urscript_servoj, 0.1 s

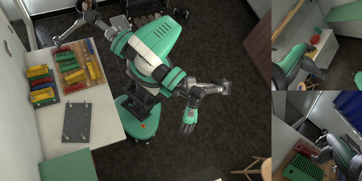R joints 65 99 -101 78 62 -64 114, 204 -756 79, 0 1 -100, -46 -89 -1, 39, tips 15 20 125, 21 74 125, 4 74 125, -12 74 122, -27 77 110. L joints 93 129 -34 140 109 -97 44, 198 401 482, 1 0 -100, -87 -50 -1, 96, tips 15 12 123, 21 -106 124, 4 -106 125, -13 -107 122, -28 -104 102. Torso joints 334. Base. Camera 727 388 1766, -35 -22 -91, -65 75 7
servoj([1.1410, 1.7229, -1.7555, 1.3608, 1.0822, -1.1102, 1.9948]) # right
rq_move(151) # right
set_thumb([0.015, 0.020, 0.125]) # right
set_index([0.021, 0.074, 0.125]) # right
set_middle([0.004, 0.074, 0.125]) # right
set_ring([-0.012, 0.074, 0.122]) # right
set_little([-0.027, 0.077, 0.110]) # right
servoj([1.6169, 2.2599, -0.5939, 2.4357, 1.8970, -1.7005, 0.7717]) # left
rq_move(0) # left
set_thumb([0.015, 0.012, 0.123]) # left
set_index([0.021, -0.106, 0.124]) # left
set_middle([0.004, -0.106, 0.125]) # left
set_ring([-0.013, -0.107, 0.122]) # left
set_little([-0.028, -0.104, 0.102]) # left
set_torso([0.334])
set_base([0.000, 0.000, 0.0000])

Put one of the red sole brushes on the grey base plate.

servoj([1.1341, 1.7120, -1.7625, 1.3522, 1.0769, -1.1034, 2.0138]) # right
rq_move(152) # right
set_index([0.021, 0.073, 0.125]) # right
set_base([0.000, 0.000, 0.0001])
